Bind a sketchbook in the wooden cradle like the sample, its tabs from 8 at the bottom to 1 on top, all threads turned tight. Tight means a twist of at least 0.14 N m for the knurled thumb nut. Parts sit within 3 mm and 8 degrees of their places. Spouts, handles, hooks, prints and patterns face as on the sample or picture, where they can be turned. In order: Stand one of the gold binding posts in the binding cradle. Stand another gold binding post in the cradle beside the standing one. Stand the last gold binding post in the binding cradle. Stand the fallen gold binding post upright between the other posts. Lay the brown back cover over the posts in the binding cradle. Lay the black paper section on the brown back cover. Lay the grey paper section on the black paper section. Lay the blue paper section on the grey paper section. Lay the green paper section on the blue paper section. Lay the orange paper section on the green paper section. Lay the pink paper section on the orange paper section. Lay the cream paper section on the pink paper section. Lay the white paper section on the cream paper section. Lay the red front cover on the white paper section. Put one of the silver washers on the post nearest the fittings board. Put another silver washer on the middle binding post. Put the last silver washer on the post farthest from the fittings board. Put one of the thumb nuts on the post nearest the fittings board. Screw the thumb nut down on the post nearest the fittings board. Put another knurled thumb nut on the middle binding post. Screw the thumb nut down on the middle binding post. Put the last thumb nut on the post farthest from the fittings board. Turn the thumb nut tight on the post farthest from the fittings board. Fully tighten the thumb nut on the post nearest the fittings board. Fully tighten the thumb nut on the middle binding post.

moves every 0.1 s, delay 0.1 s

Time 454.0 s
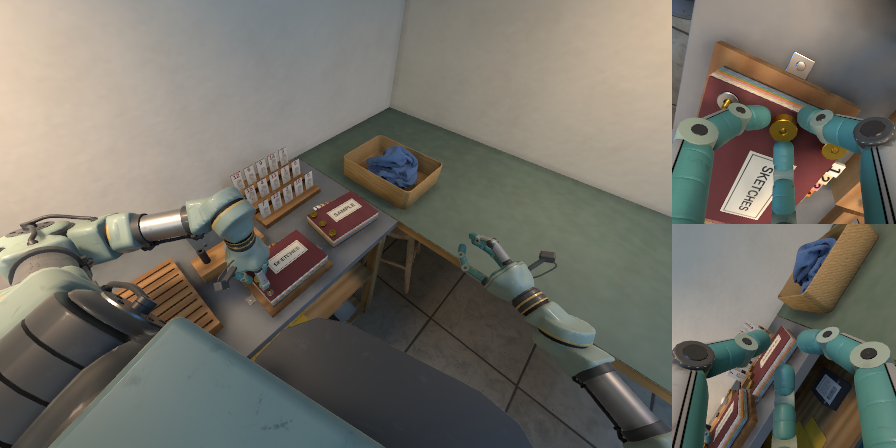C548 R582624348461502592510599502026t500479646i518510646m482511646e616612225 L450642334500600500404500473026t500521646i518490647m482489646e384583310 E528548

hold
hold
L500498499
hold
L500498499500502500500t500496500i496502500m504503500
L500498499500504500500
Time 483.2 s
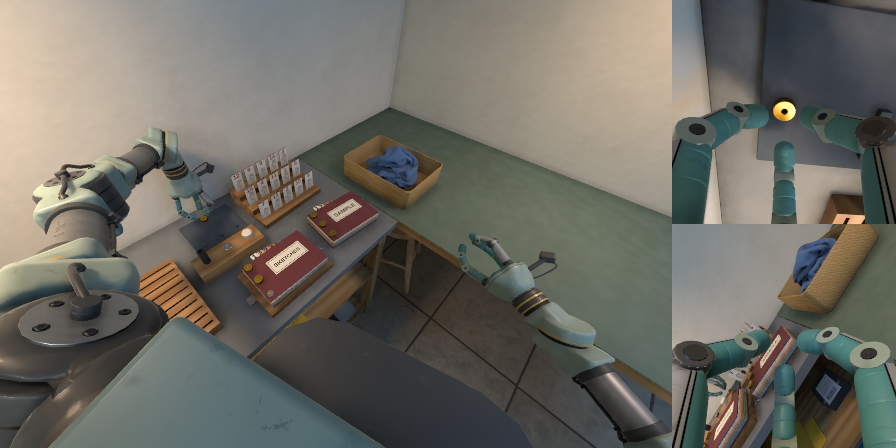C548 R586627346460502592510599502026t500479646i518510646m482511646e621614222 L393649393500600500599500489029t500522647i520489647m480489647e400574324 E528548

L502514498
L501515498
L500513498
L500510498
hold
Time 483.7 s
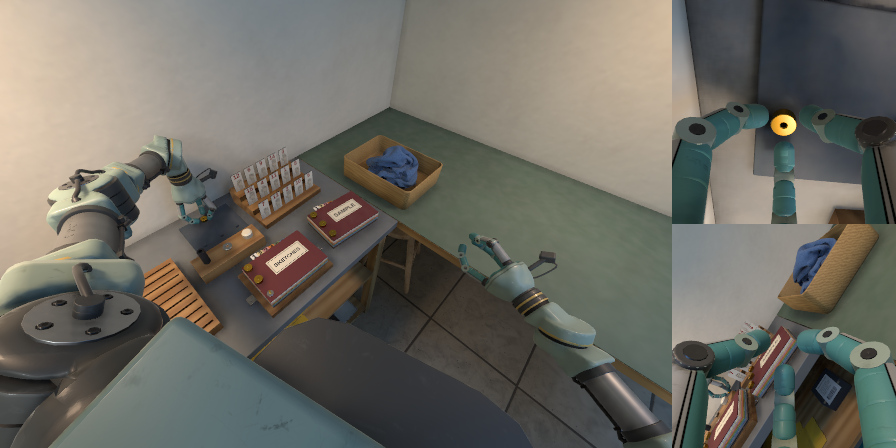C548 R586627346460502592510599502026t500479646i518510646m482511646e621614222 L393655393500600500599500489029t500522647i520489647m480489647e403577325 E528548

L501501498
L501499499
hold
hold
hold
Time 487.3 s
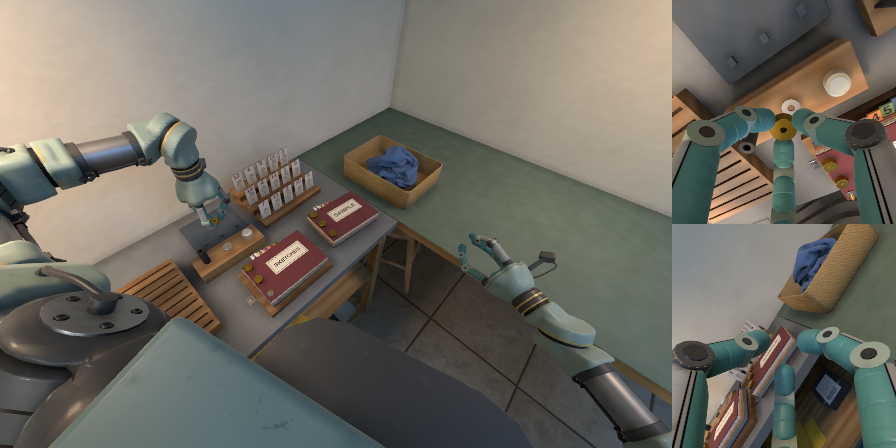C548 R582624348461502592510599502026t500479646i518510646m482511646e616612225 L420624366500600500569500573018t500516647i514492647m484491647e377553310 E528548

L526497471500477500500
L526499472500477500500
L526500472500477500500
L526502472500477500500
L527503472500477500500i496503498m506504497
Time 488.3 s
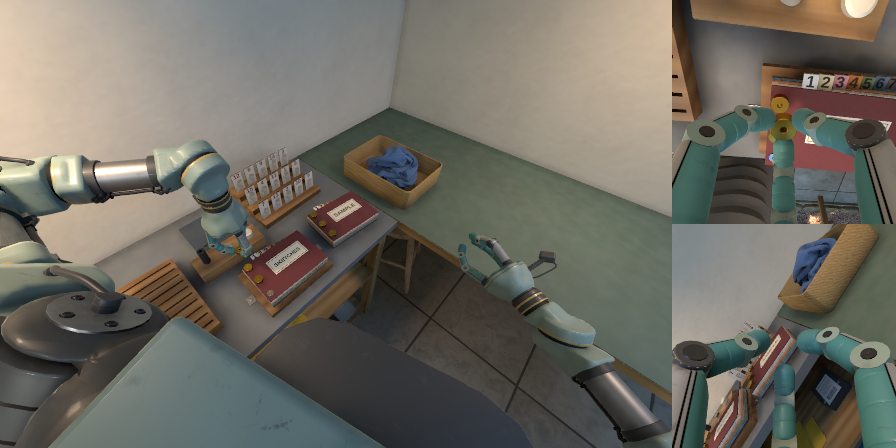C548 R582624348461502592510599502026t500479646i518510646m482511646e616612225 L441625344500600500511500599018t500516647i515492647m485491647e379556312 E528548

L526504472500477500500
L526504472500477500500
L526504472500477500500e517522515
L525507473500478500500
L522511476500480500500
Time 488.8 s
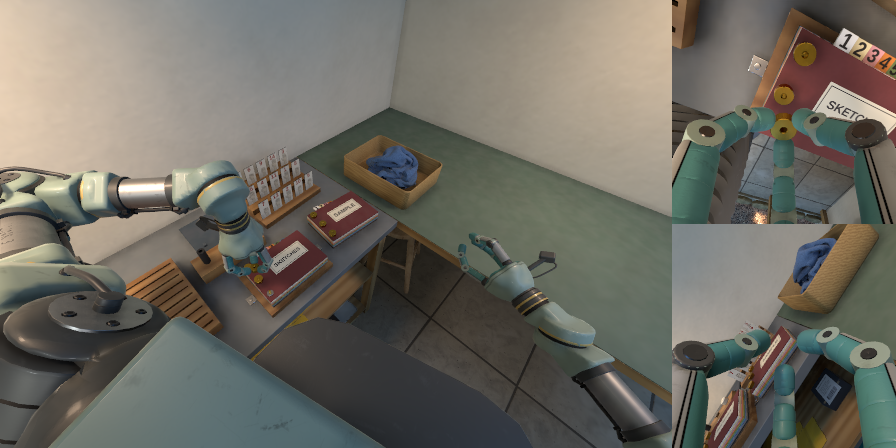C548 R582624348461502592510599502026t500479646i518510646m482511646e616612225 L452628332500600500478500598018t500516647i515492647m485491647e383565317 E528548

L517514482500485500500
L510514488500491500500
L505511494
hold
hold
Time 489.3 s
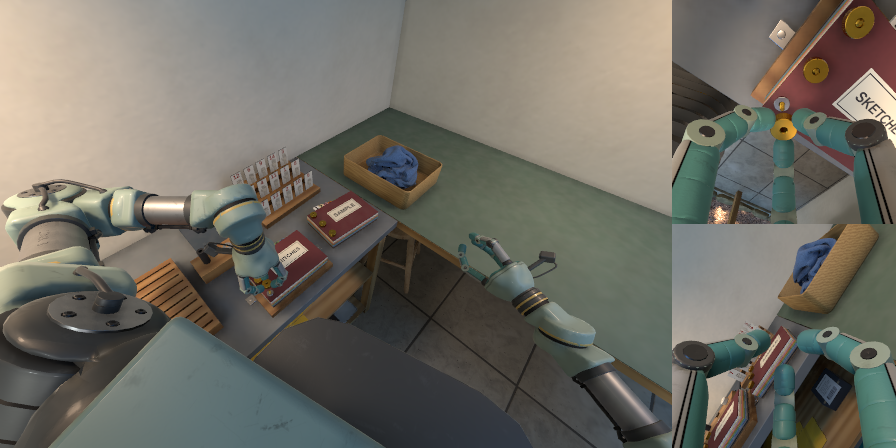C548 R586627346460502592510599502026t500479646i518510646m482511646e621614223 L463636323500600500458500591018t500516647i515492647m485491647e393576317 E528548

hold
hold
L499505499
L499510499
L499513499
L500511499
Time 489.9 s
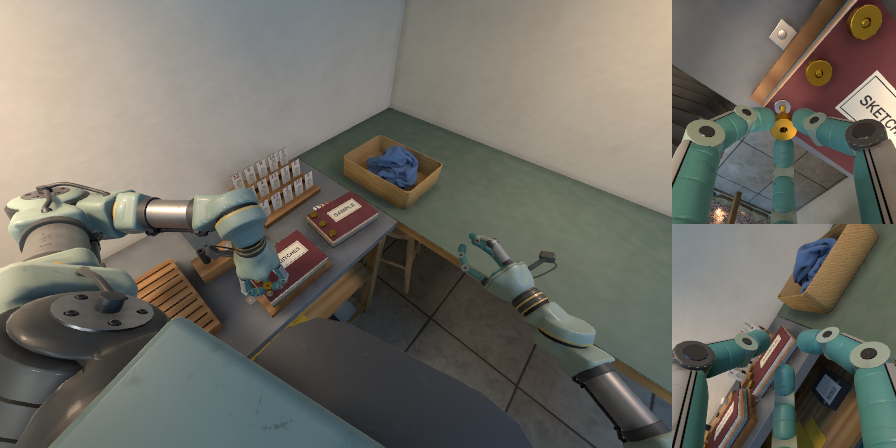C548 R586627346460502592510599502026t500479646i518510646m482511646e621614223 L463639323500600500458500591018t500516647i515492647m485491647e393577317 E528548

L500509499
L500507499
L500507499
L500506499
hold
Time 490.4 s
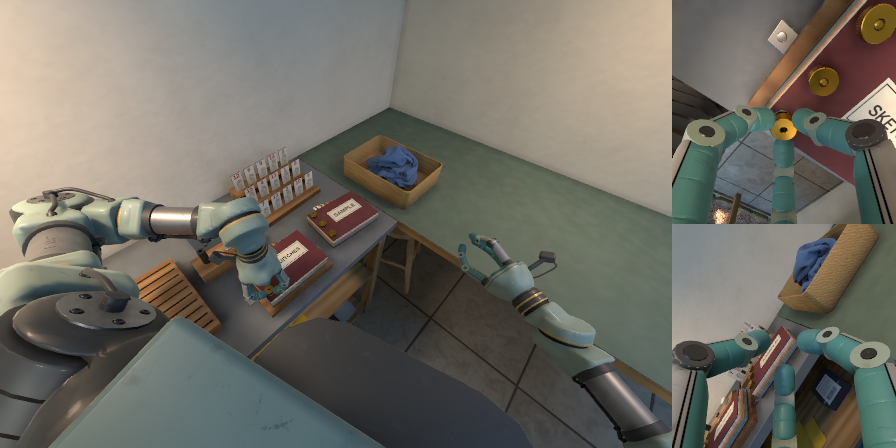C548 R586627346460502592510599502026t500479646i518510646m482511646e621614223 L463643323500600500458500591018t500516647i515492647m485491647e393578316 E528548

L500501499
hold
hold
L500500499500509500500t500493497i492504496m509507495
L500500499500521500500t500491496i488506494m511508494
L500500499500538500500
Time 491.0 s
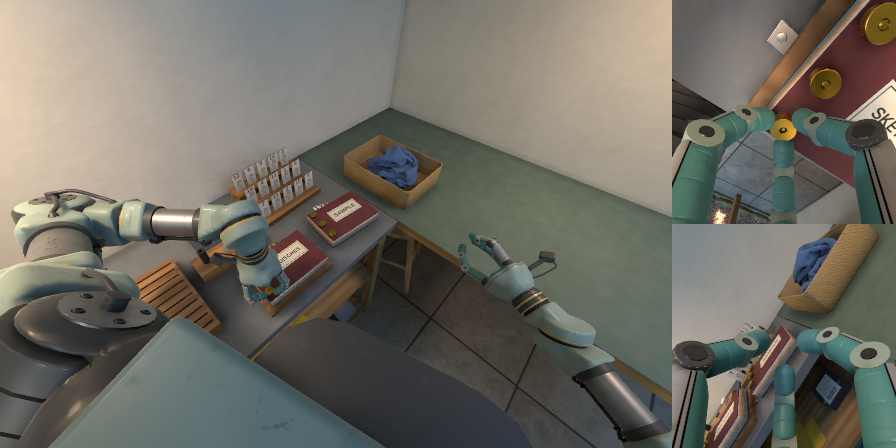C548 R582624348461502592510599502026t500479646i518510646m482511646e616612225 L458641326500600500461500592018t500516647i515492647m485491646e389576319 E528548

L500500500500553500500i489506495m512507494
L500500499500562500500
L500500499500566500500
L500499499500567500500
L500500499500567500500
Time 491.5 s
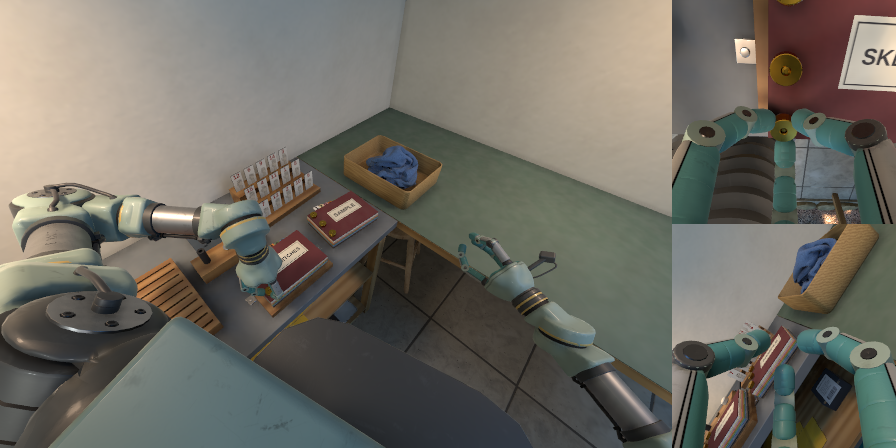C548 R582624348461502592510599502026t500479646i518510646m482511646e616612225 L458641326500600500531500595017t500516646i514491646m485492646e389574321 E528548

L500500499500567500500
L499500499500567500500
L499499499500568500500
L499499499500568500500i491507495m513506494
L499500499500567500500
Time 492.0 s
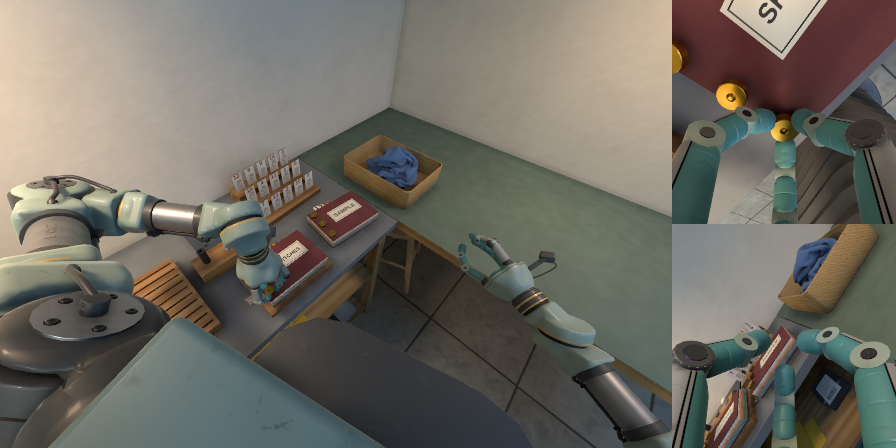C548 R582624348461502592510599502026t500479646i518510646m482511646e616612225 L458641326500600500598500519017t500516646i513492646m484492646e389570323 E528548

L499500499500567500500
L499499499500566500500
L499499499500567500500
L499500499500567500500
L499500500500567500500
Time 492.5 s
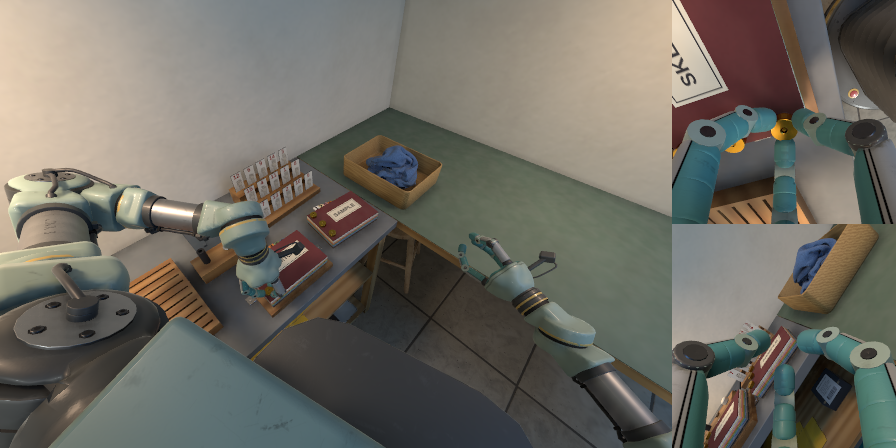C548 R586627346460502592510599502026t500479646i518510646m482511646e620614223 L463644323500600500577500437017t500516647i514493646m485492646e394571320 E528548

L499499500500566500500
L499499500500566500500
L500500500500566500500t499490496m512505494
L500500500500567500500
L500499500501567500500e503492505
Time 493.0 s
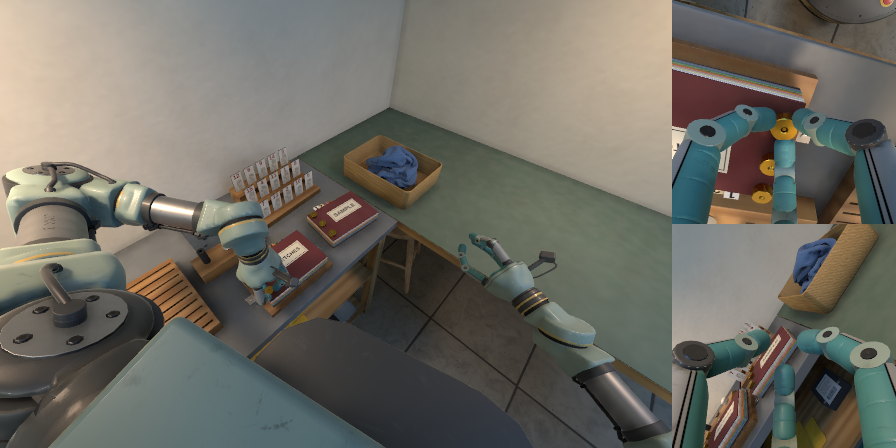C548 R582624348461502592510599502026t500479646i518510646m482511646e615612225 L458641326500600500481500402017t500516647i515493646m486492646e390565325 E528548

L499499500501563500500
L500499500501545500500
L500499500500524500500
hold
hold
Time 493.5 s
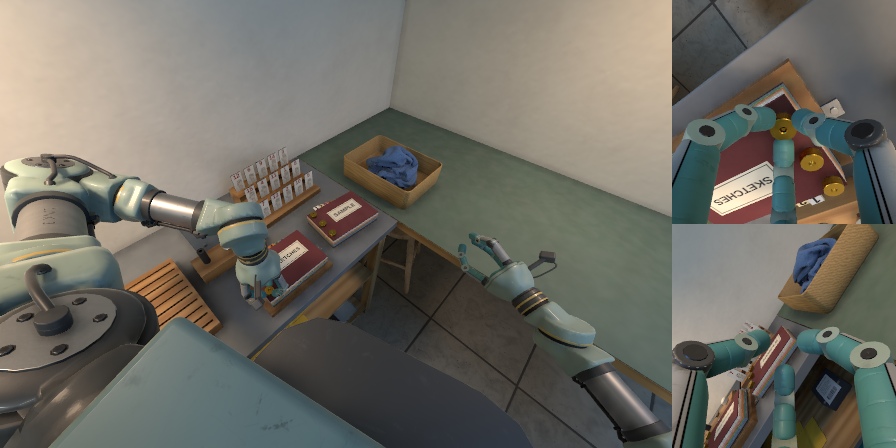C548 R582624348461502592510599502026t500479646i518510646m482511646e616612225 L458641326500600500423500436017t500516647i515493647m486491646e391563326 E528548

hold
hold
L500500500500491500500t500495498i494503498m506503498
L500500500500480500500t500499500i499500500m501500500
L500499500500462500500t500502500i501499500m499499500
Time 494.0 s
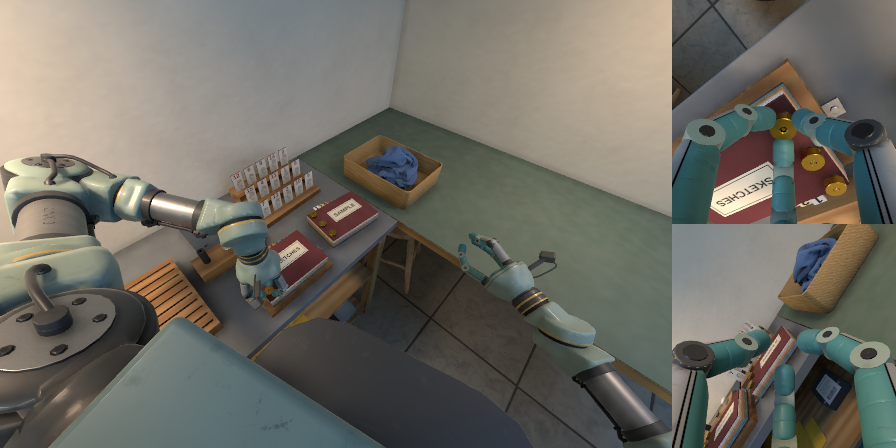C548 R582624348461502592510599502026t500479646i518510646m482511646e616612225 L458641326500600500428500430018t500516647i516493647m486491647e391563326 E528548

L500500500500447500500t500503500i502498500m497499500
L500500499500436500500t500503499i502498499m496499499
L500499499500432500500m497499500
L500498499501432500500m499500500
L500498499501432500500t500501500
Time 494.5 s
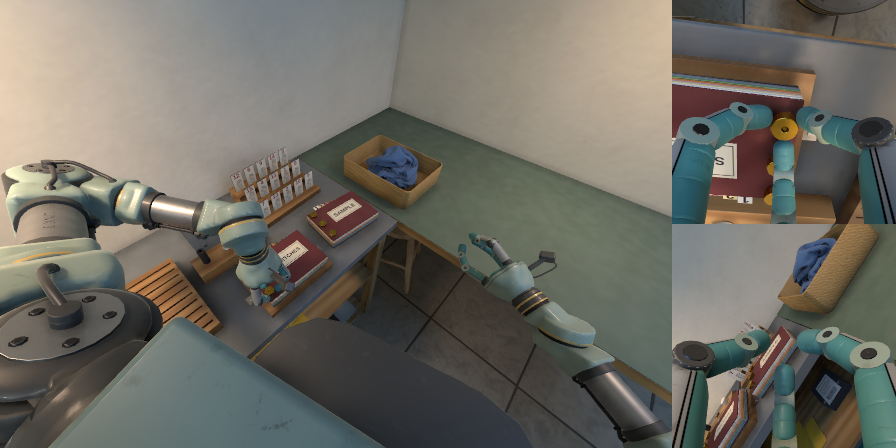C548 R586627346460502592510599502026t500479646i518510646m482511646e621614223 L463644323500600500507500400025t500520646i518491646m482489646e394568321 E528548

L500499498500431500500
L500499498500431500500
L500499499500431500500i500499500
L500499499500432500500m499500500
L500499499500432500500
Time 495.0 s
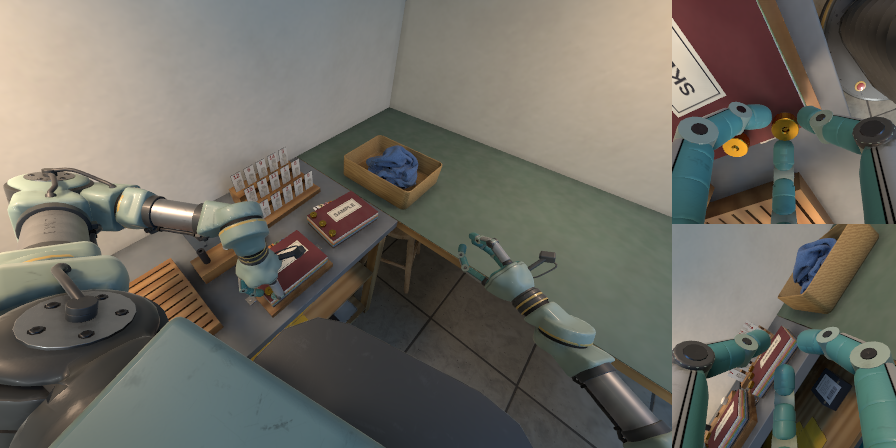C548 R586627346460502592510599502026t500479646i518510646m482511646e621614223 L463644323500600500583500444025t500521646i518490646m483490646e394571320 E528548

L500499499500432500500
L500498499500431500500e501504499
L500498499500431500500
L501498499500431500500
L500499499500431500500
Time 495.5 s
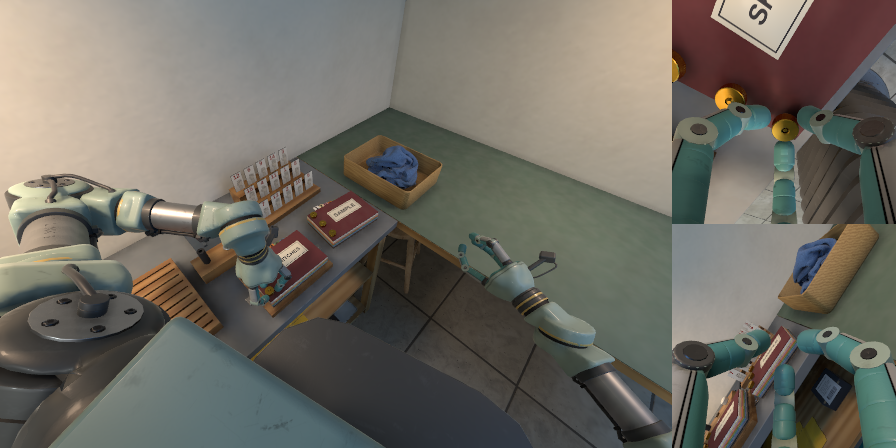C548 R582624348461502592510599502026t500479646i518510646m482511646e616612225 L458641326500600500588500548026t500521646i518490646m482490646e389571322 E528548

L500499499500431500500
L500499499500432501500
L500499499500432501500
L500499499500432500500
L500499499500431500500
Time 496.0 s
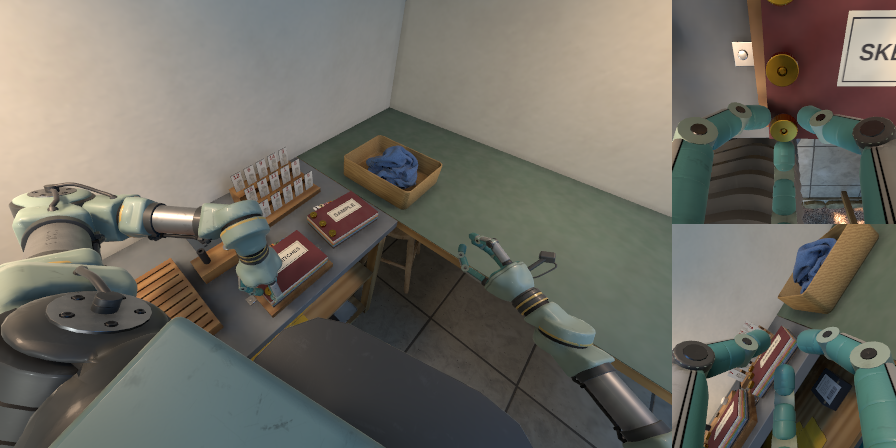C548 R582624348461502592510599502026t500479646i518510646m482511646e616612225 L458641326500600500517500599026t500521646i518490646m482490646e389574321 E528548

L500499499500431500500
L500499499500431500500
L500499499500432500500
L500499499500432500500
L500499498500432501500
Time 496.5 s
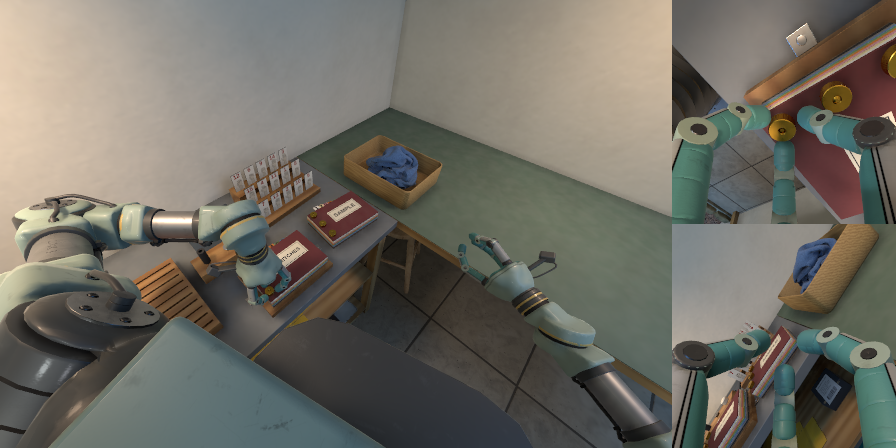C548 R582624348461502592510599502026t500479646i518510646m482511646e616612225 L458641326501600500426501567026t500521646i518490646m482490646e388578318 E528548

L500498499500431501500
L500498499500435500500
L500499499500453500500
hold
L500499499
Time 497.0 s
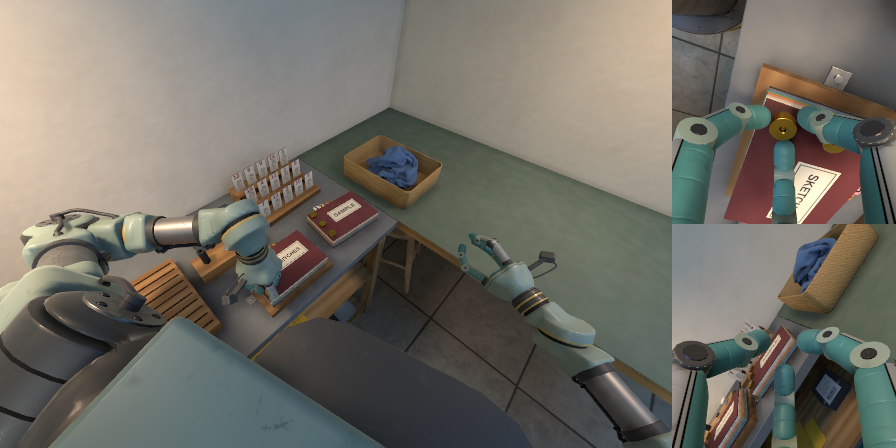C548 R586627346460502592510599502026t500479646i518510646m482511646e621614223 L463644323500600500401500486026t500521646i518490646m482490646e393587312 E528548

hold
hold
L500499499501503500500t500496500i497501500m503502500
L500499499501507500500t500495500i496502500m504502500
L500499499500516500500
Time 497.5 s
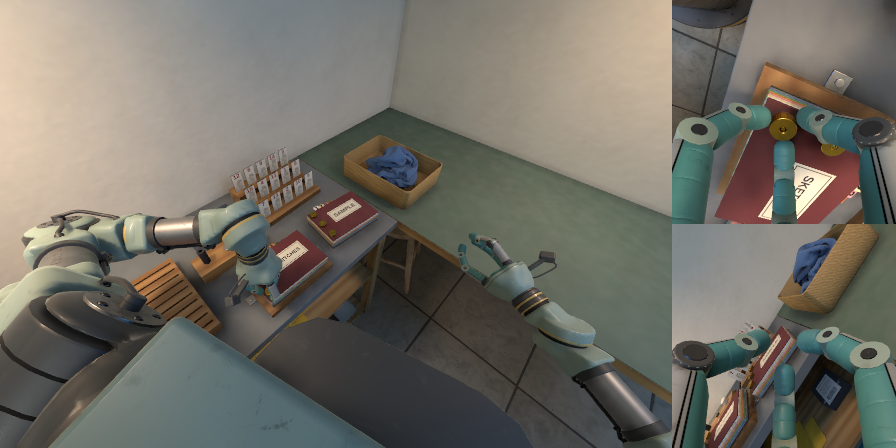C548 R586627346460502592510599502026t500479646i518510646m482511646e621614223 L463644323500600500401500485022t500518647i517490646m484491646e393587312 E528548

L500499499500526500500i496502500m504502500
L500499499500541500500t500501500i501500500m504502500
L500499499500554500500t500495498i494504497m506503497
L500499499500564500500t500489495i487509493m512506493
L500499499500567500500t500486494i484511491m514506492
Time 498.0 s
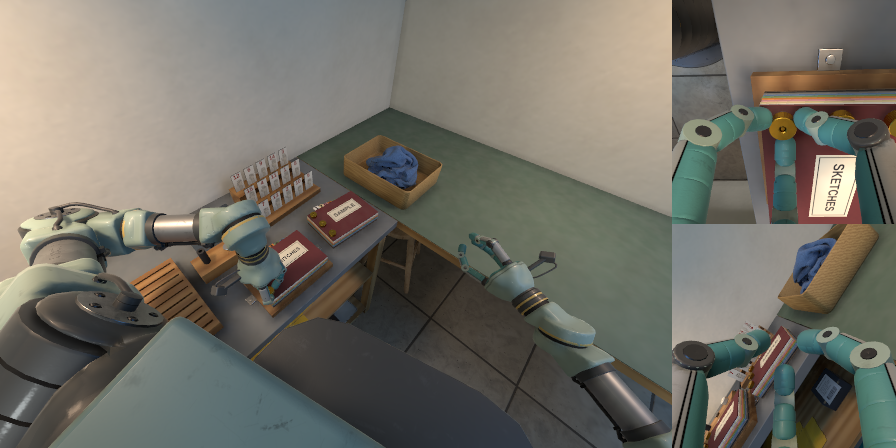C548 R582624348461502592510599502026t500479646i518510646m482511646e616612225 L458642326500600500411500545017t500516646i515490647m486493646e389580317 E528548

L499498498500568500500t500490495i488509493m512504494
L500498498500568500500t500490495i486511492m513505493
L500498498500569500500t500491496i488510493m512503494
L500498499500569500500
L499498499500569500500
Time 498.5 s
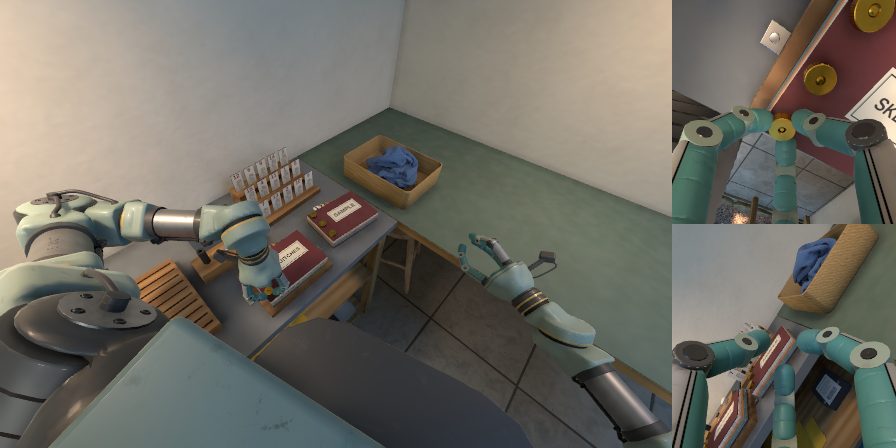C548 R586627346460502592510599502026t500479646i518510646m482511646e621614223 L463644323500600500479500598017t500515646i515490646m486494646e393579316 E528548

L499498499500568500500t500490495i487512492m514504493
L499498499500568500500t500489494i485513490m516505491
L499498499500568500500t500487493i484514489m518506490
L499498500500569499500i484513489
L499498500500569499500t500487494
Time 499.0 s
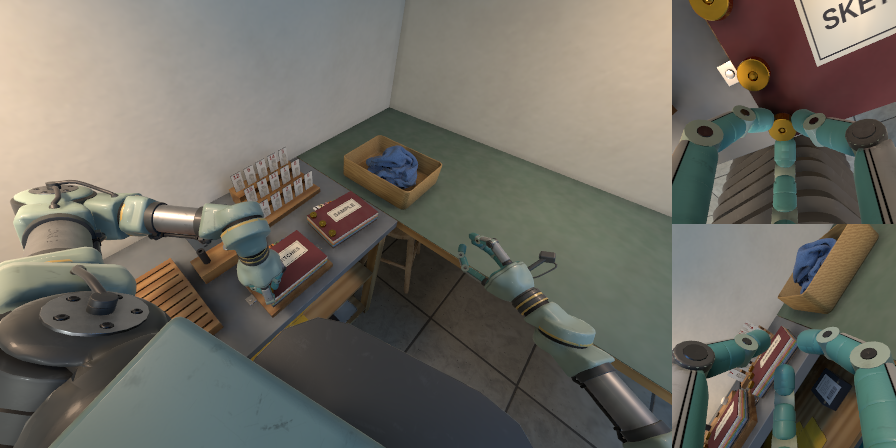C548 R586627346460502592510599502026t500479646i518510646m482511646e620614223 L463644322500600499577501563016t500515646i515491646m486493646e394575318 E528548

L499498500500568500500
L499498500501568500500
L500498500501568500500
L500498501500569500500
L500498501500569500500
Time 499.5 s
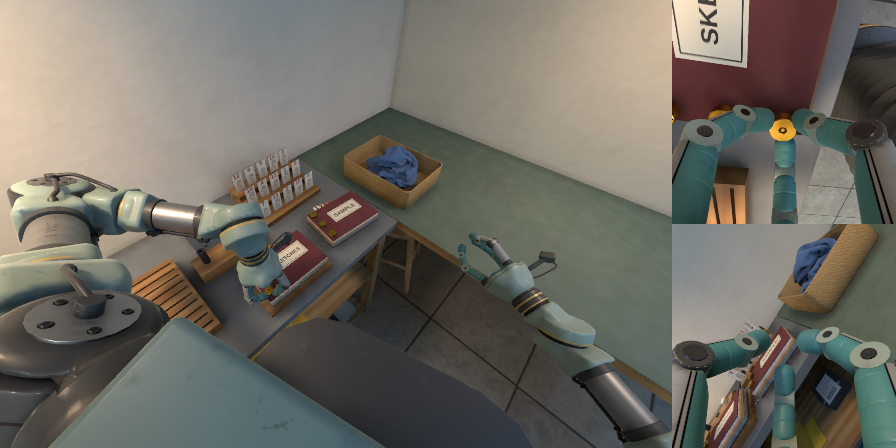C548 R586627346460502592510599502026t500479646i518510646m482511646e620614223 L463644322500600500598500479016t500516646i515491646m486493646e394573319 E528548

L500498501500569500500
L500498500500568500500
L500498500500568500500e501491505
L500498500500568499500
L500498500500569499500m518505491
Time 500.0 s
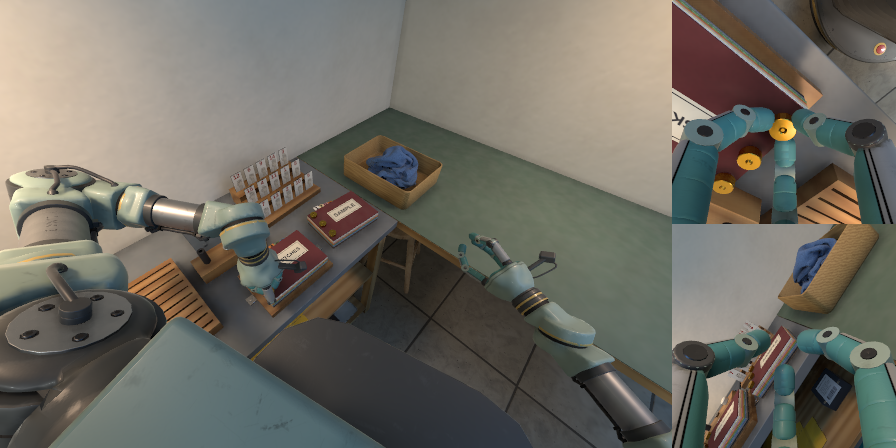C548 R582624348461502592510599502026t500479646i518510646m482511646e616612225 L458642325499600500534500406016t500516646i515492646m486493646e390567324 E528548

L501498500500569500500
L501498500501569500500
L501498500501569500500
L501498499500565500500
L501498499500546500500
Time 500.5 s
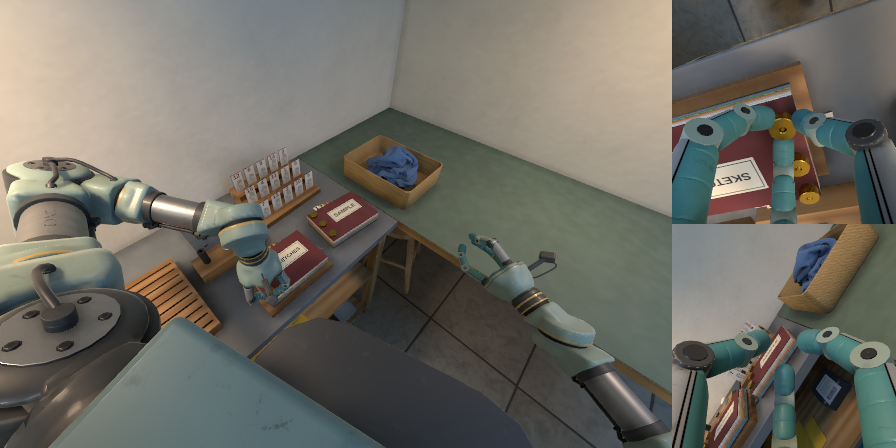C548 R582624348461502592510599502026t500479646i518510646m482511646e616612225 L458642326500600500439500420016t500516646i516493646m488492646e391564325 E528548

L501498499500525500500
Li482510489m516507491
hold
hold
hold
L500498499500491500500t500493497i490505495m508504496
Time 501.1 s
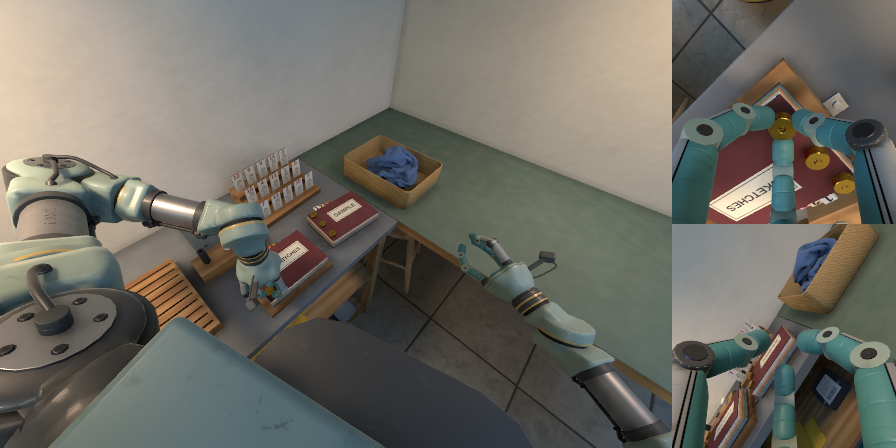C548 R582624348461502592510599502026t500479646i518510646m482511646e616612225 L458642326500600500418500443016t500516646i516493646m488492646e391563326 E528548

L500498499500480500500t500499500i499500500m501500500
L500498499500462500500t500502500i501499500m499499500
L501498498500447500500t500503500i502499500m497499500
L501498499500436500500
L500498498500432500500i501499500m498499500
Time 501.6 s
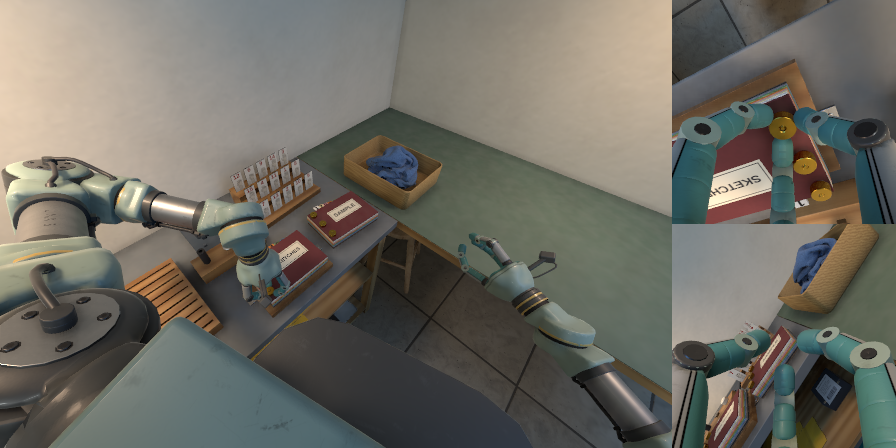C548 R582624348461502592510599502026t500479646i518510646m482511646e616612225 L458642326500600500444500417021t500518647i518492647m486491646e391564325 E528548

L500499499500431500500i499500500
L500499499501431500500i499500500
L500499499500430500500e501505499
L500499499500430500500
L500499499500430500500
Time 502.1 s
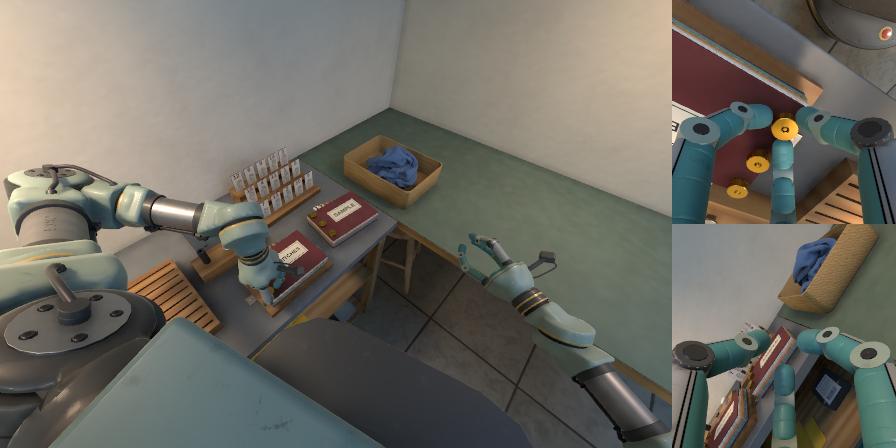C548 R582624348461502592510599502026t500479646i518510646m482511646e616612225 L458642326500600500539500408023t500519647i518491646m484490646e390567324 E528548

L500499499500430500500
L500498499500431500500
L500498499500431500500
L500499499500431500500
L500499499500430501500
